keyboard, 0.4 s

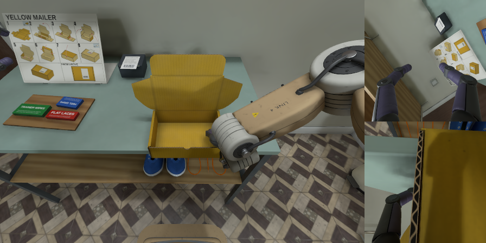R 130 489 362, 0 65 76, -100 0 0, 2, tips 0 -13 144, 0 6 144. L -408 180 367, 25 21 94, -53 85 -4, 59, tips 0 38 146, 0 -37 146. Base. Head 0 50. Camera 514, 0 77 64, 100 0 0

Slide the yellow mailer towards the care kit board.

R> d2 x2 L> d2 r1 B 17 48 -0.2
